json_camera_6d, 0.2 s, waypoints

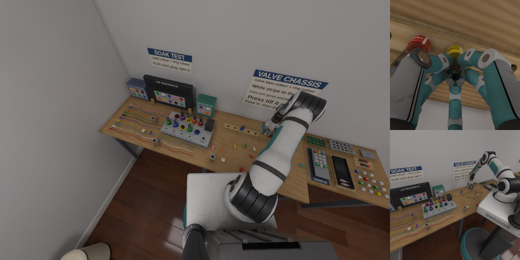R 564 15 1037, 0 55 84, -56 -69 45, 22, tips 0 -18 146, 18 -6 146, 11 16 146, -11 16 146, -18 -6 146. Base. Camera 952, 0 -55 -84
{"arm": {"position": [0.564, 0.015, 1.037], "rotation": [-0.829, 0.467, -0.307, -0.559, -0.694, 0.454], "gripper": 0.022, "thumb": [0.000, -0.018, 0.146], "index": [0.018, -0.006, 0.146], "middle": [0.011, 0.016, 0.146], "ring": [-0.011, 0.016, 0.146], "little": [-0.018, -0.006, 0.146]}, "base": [0.000, 0.000, 0.000]}

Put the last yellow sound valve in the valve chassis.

{"arm": {"position": [0.564, 0.015, 1.036], "rotation": [-0.829, 0.467, -0.307, -0.559, -0.695, 0.453], "gripper": 0.007, "thumb": [0.000, -0.007, 0.140], "index": [0.002, -0.001, 0.137], "middle": [0.003, 0.003, 0.138], "ring": [-0.002, 0.002, 0.137], "little": [-0.002, 0.000, 0.137]}, "base": [0.000, 0.000, 0.000]}
